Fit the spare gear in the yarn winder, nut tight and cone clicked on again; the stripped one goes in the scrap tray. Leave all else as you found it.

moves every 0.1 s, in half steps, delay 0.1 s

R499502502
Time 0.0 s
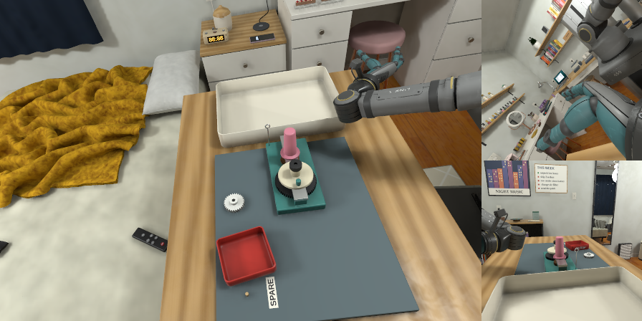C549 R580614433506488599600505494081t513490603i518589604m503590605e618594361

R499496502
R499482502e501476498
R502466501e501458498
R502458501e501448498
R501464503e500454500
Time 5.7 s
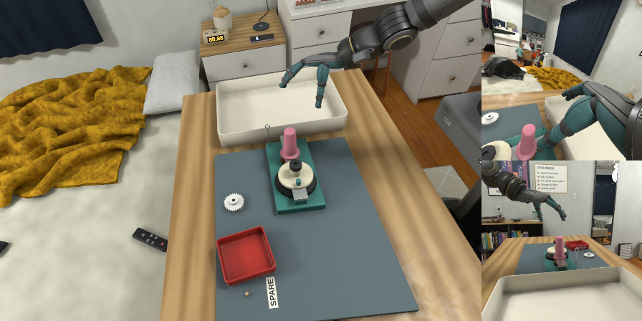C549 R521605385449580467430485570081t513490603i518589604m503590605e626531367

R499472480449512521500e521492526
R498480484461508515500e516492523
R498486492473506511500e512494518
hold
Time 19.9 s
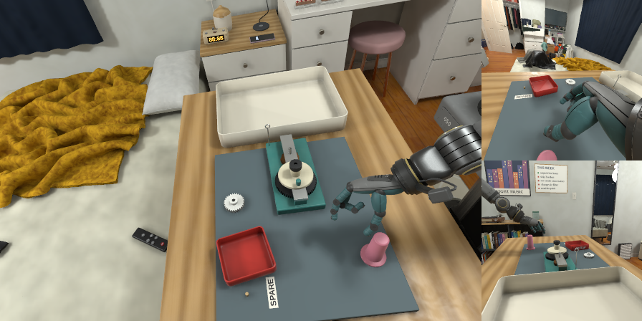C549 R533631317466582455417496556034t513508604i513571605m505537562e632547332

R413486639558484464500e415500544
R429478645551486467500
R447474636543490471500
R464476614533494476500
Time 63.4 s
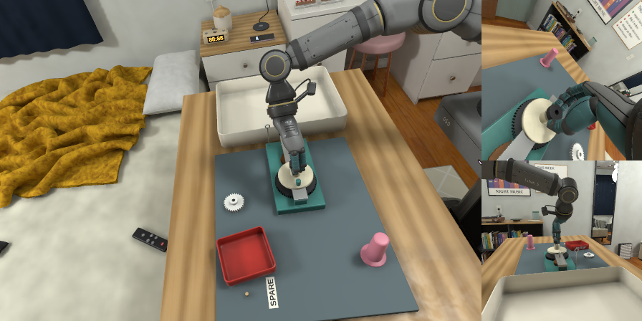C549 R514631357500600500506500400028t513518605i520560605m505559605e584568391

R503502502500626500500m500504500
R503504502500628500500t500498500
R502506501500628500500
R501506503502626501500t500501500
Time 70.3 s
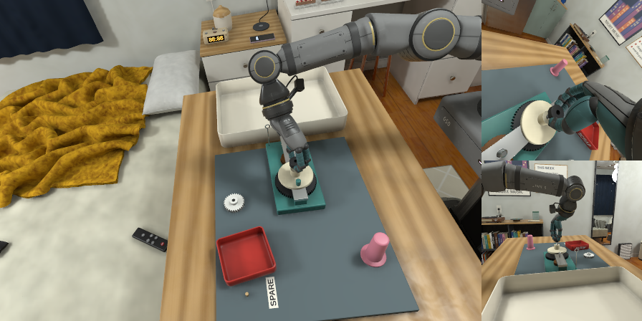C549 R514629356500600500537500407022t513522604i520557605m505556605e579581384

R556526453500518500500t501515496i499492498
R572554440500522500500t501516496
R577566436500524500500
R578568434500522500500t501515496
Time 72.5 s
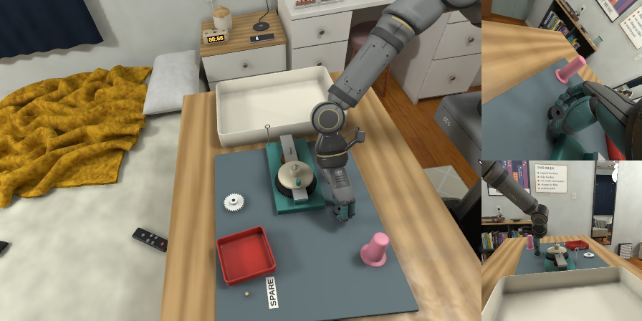C549 R537652336500600500511500401028t512519605i520560606m504559605e588561391

hold
Rt501498500m501501500
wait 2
R500496500
R500482500
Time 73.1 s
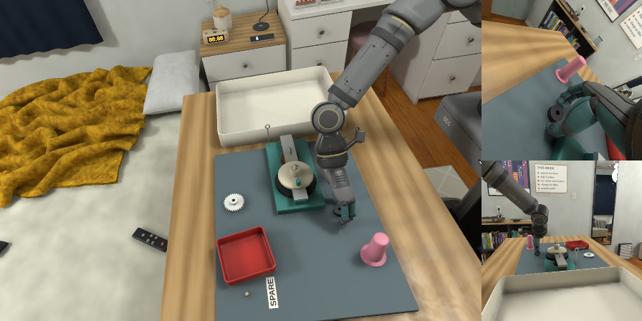C549 R537652336500600500511500401041t513513605i520566606m505566606e588561391

R500468500
R499458502
R499462502
R499476502
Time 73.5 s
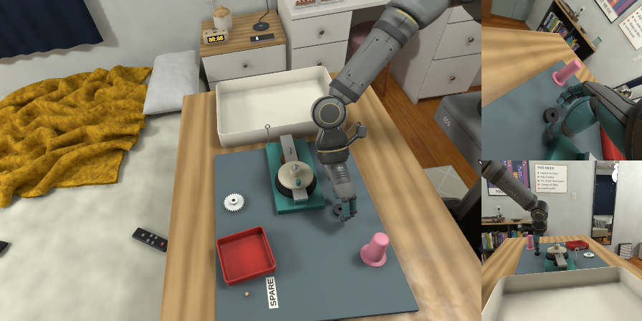C549 R537647336500600500511500401041t513513605i520566606m505566606e589559391

hold
hold
hold
R500502500
R500502500500504500500
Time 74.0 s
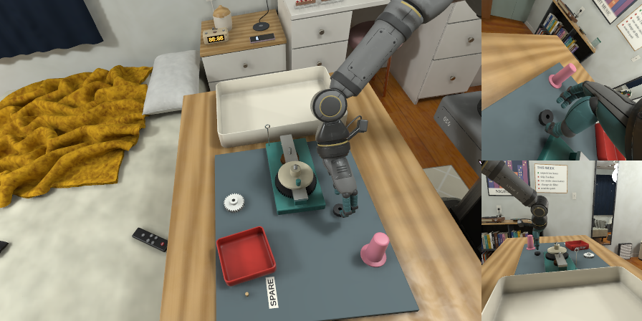C549 R537644336500600500511500401041t513513605i520566606m505566606e590557391

R496500502503510499500
R494498506505524496500
R489494509504538493500
R485490512504554491500e521474505
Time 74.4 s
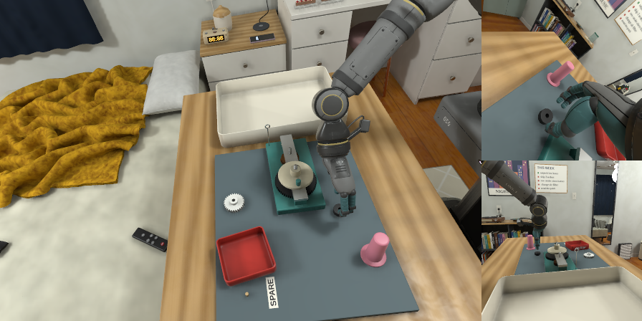C549 R536643337502600501503501400041t513513605i520566606m505566606e591556391

R480486515503568488500e525472510
R478484519502582487500e528468512
R472478520497594486500e535464509
R470474523489604488500e540460508
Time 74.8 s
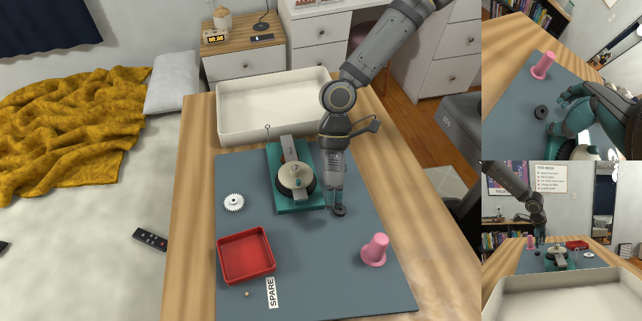C549 R533641339509600501463504407041t513513605i520566606m505566606e594552392

R468468526482612488500e544458506
R464464531474616492500e545458504
R464458536467616495500e548458501
R464454539460614499500e549460499
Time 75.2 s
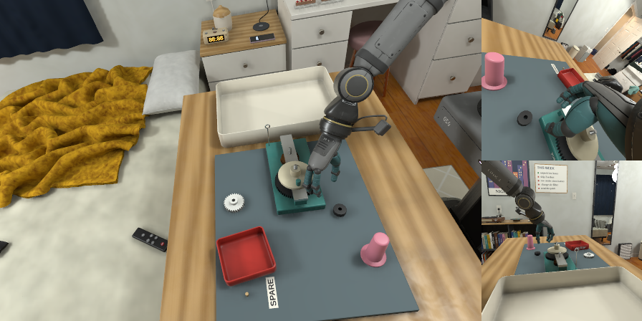C549 R528635343511598483414501449041t513513605i520566606m505566606e601546393

R467450543450610503500
R470446545445604506500
R475444548443594512500e548468489
R479444549444584515500e546470485
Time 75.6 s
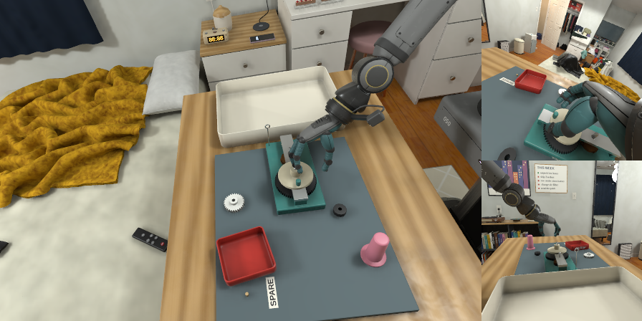C549 R521625350489589455401494512041t513513605i520566606m505566606e608540393

R486446546446572516500e542474485
R491452542448562516500e536478486
R494458537456550516500e532480488
R499466531464538514500e527484489
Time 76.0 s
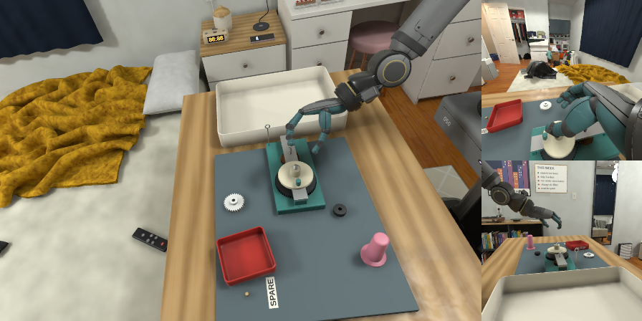C549 R518615357459569441416496554041t513513605i520566606m505566606e615536392

R500476522472526513500e521488490
R500486514483516508500e516492491
R500496507491508503500
hold
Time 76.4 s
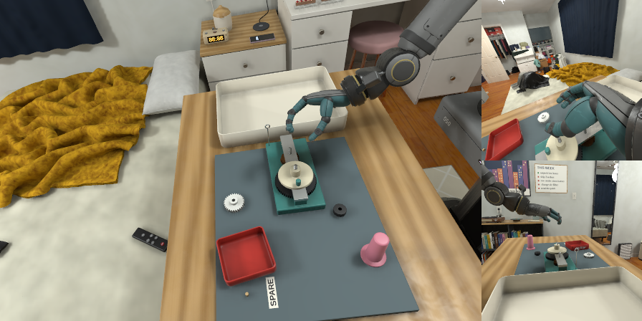C549 R518611360445557439425500566041t513513605i520566606m505566606e618534390

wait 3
R497502501
hold
R497504501
R498504499
hold
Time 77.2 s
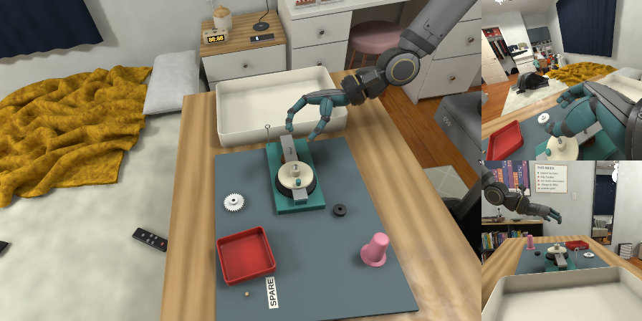C549 R518610360445556438426500567041t513513605i520566606m505566606e618534390

hold
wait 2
Rt500498500i499503500m500496498
Rt499491501i497511501m499483489
Rt500483500i496518500m499476476
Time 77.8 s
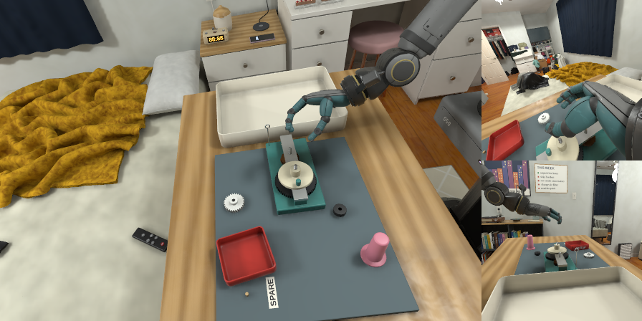C549 R517610360445556438426500567041t513512605i520567606m505563604e618534390

Rt500480499i495519498m500476464
Rt500484498i495513497m501487469
Rt500491498m501495480
Rm500499492
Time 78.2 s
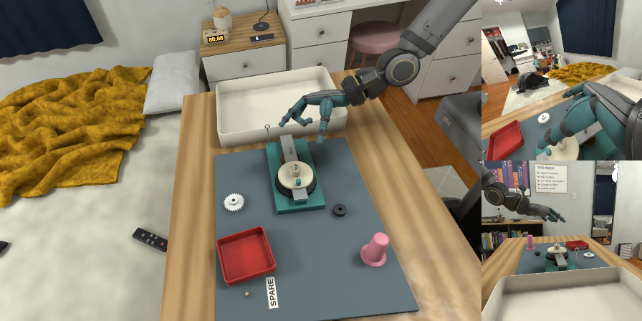C549 R517610360445556438426500567058t513492604i514588604m505537568e618534390

hold
Rm500500499
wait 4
R497522501t500509501i500491501
R498542499t500515501i500485501
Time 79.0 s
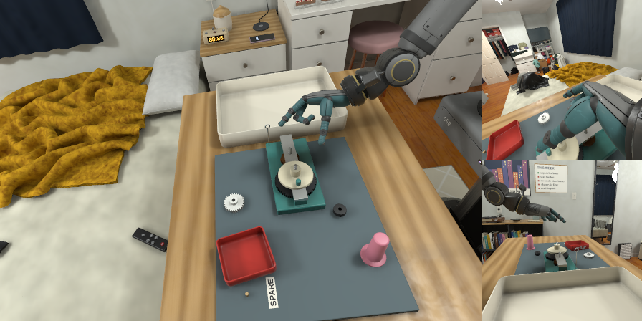C549 R517610360445556438426500567061t513490603i513589604m505537563e618534390

R497560498t500516501i500484501
R497566498t500513500i500486500
R495566497t500512500i500493500
R496566499t500507500i500494500
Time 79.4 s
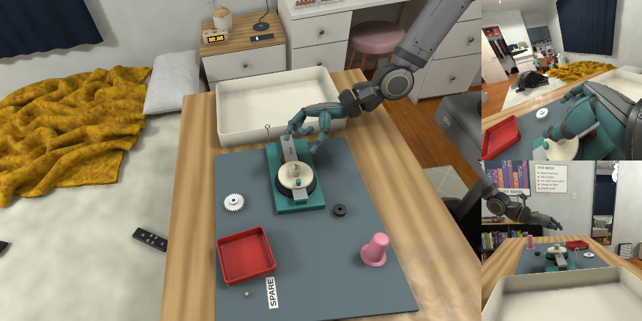C549 R517620360445556438426500567034t513507604i513570605m505537563e612538393

R496566499t500505500i500496500
R497566498t501509499i501489499m500500499
R493560496t500499500i500499500
R493552493t500506499i500493499
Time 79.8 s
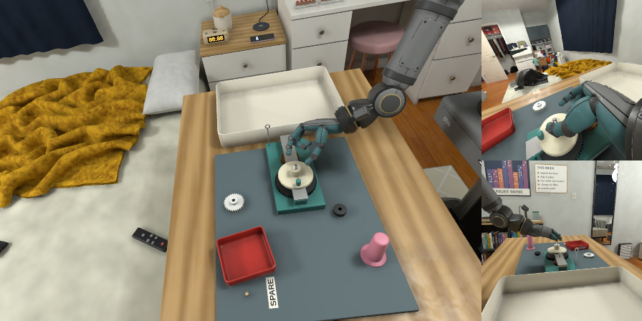C549 R516630359445556438426500567021t513516604i513562605m505537562e603545397

R491544492t499498501i499503501
R491536492t500499500m500500501
R494524494
R497514498
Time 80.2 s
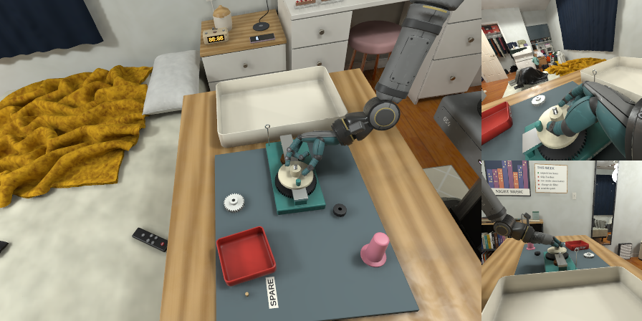C549 R515637358445556438426500567023t512515604i513564606m505537562e597551398

R498506499
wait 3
Rt500505500i500494499
hold
Ri500494500
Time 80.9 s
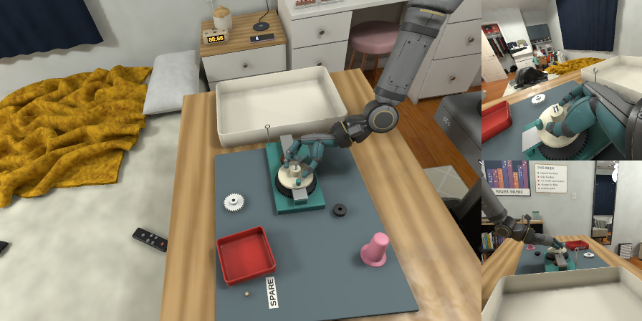C549 R515638358445556438426500567023t513515604i513563606m505537563e596552398

Rt500504500i500496500
Rt500504500i500496500
Ri500495500
Rt500504500
Rt500504500i500499500
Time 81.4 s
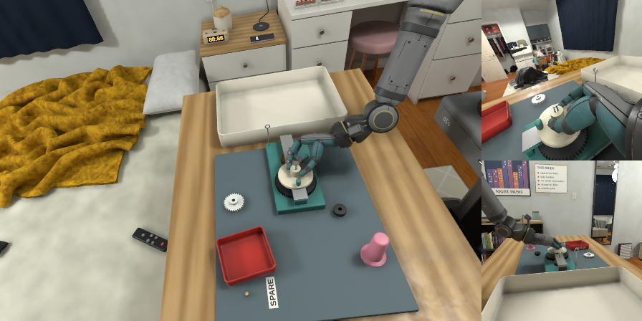C549 R515638358445556438426500567013t513521604i513556605m505537563e596552398

Rt500506499i501494498m500500499
Rt501518494i503482493m500500497
Rt503528488i505471486
Rt503530486i505470485m500500497
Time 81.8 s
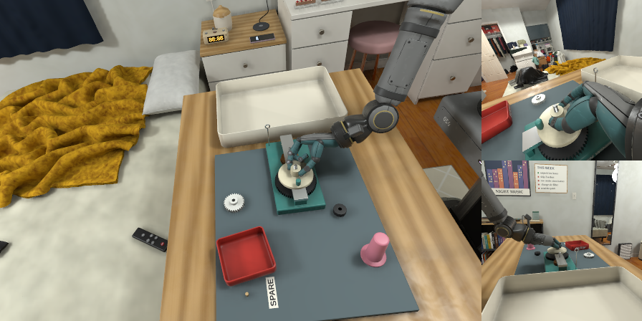C549 R515638357445556438426500567009t513524604i513554605m505537561e596552398

R501494503t503530486i505470485m500500497
R501478503t503529487
R502464504m500500497
R501456506
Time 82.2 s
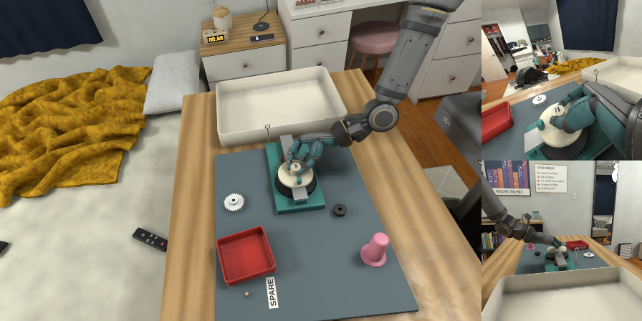C549 R514636357445556438426500567007t513525604i514553605m505537558e597551397

R501454503
R501456503m500500498
R501466503
R499480502
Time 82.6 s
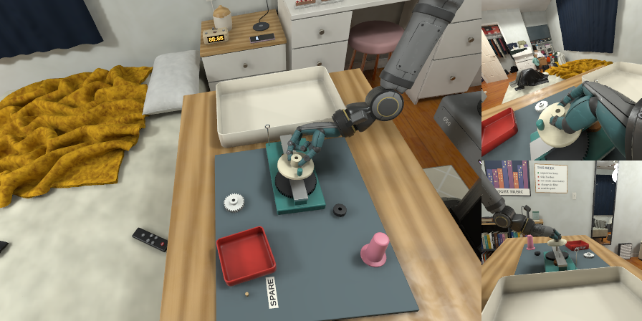C549 R515629357445556438426500567007t512525604i514552605m505537555e602545396

R499492502t505529487m500500498
hold
hold
hold
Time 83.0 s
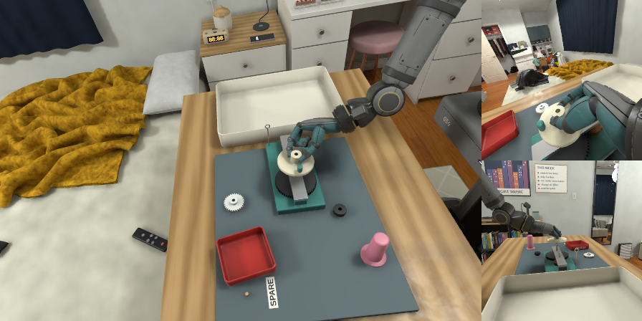C549 R515627358445556438426500567007t512525604i514552605m505537553e604544395

R505484486500496500500
R511470466498492499500
R520488434499488497500
R528524408499486494500
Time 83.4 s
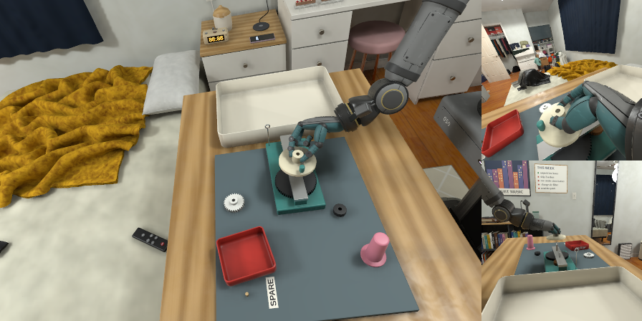C549 R516623354446556437424501565007t512525604i514552605m505537553e605542394

R532554391499484494500t506529486m500501499
R534566385499482494500
R534570385498482496500e446544473
R533572390496482495500e444552472
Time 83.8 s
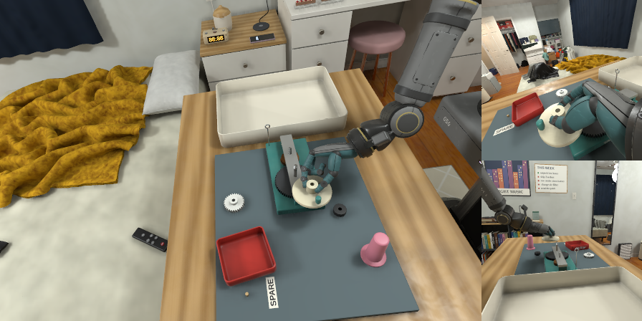C549 R521631336454557432418503557007t514526604i514553605m505538552e600545389

R527580414496484495500e447558479
R519584440498486496500e451562484
R508576470499490497500e461554493
R503558488e475540498
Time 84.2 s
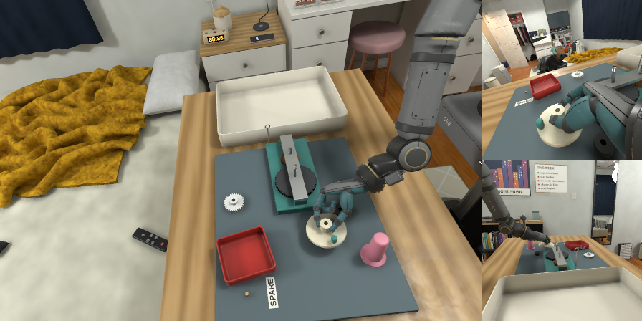C549 R526645321462557427414506550007t514526604i514553605m505538552e590556385

R501536498e487520501
hold
hold
hold
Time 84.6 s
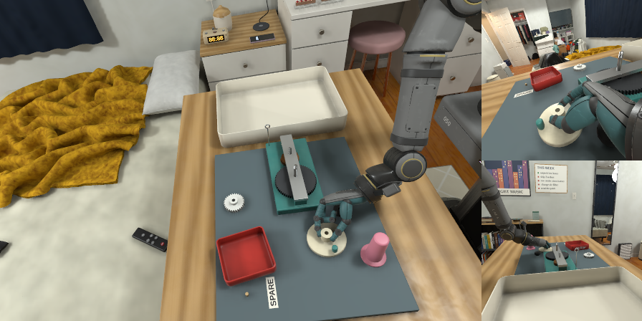C549 R526650320464557427413507548007t514526604i514553605m505538552e586562385

hold
Rt502515495i502484494
Rt500501500i500499500
Rt500499500i500501500
Rt500499500i499501500
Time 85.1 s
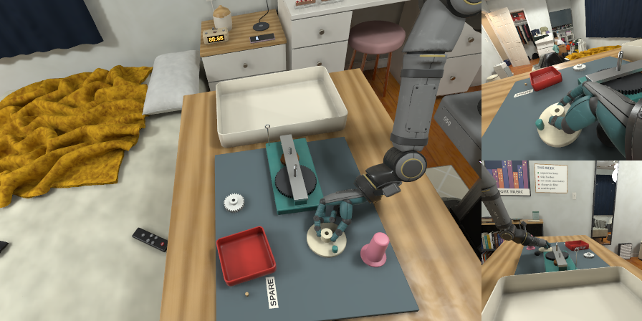C549 R526650320464557427413507548010t514524604i514554605m505538552e586562385

Rt501499500i500501500
Rt500499500i500502500
Rt500491500i500509500m500499504
Rt499491500i499510500m500498506
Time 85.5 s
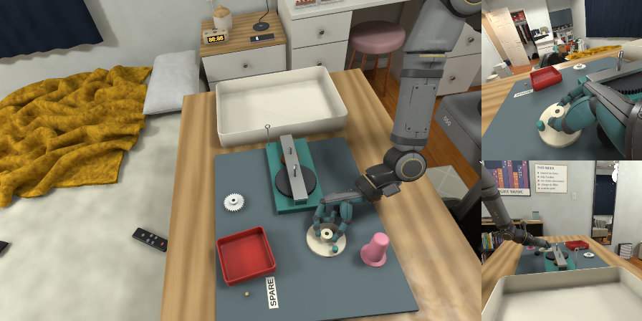C549 R526650320464557427413507548013t514522604i514556605m505538552e586562385

Rt499493500i499507500m500499507
Rm500500505
Rm500500504
Rm500500503
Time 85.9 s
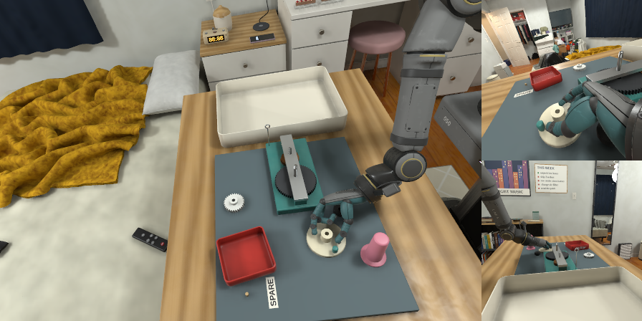C549 R526650320464557427413507548024t513514604i513565605m505536560e586562385

R500490500
R500466500503500499500
R496446509511494498500
R492438526522488496500
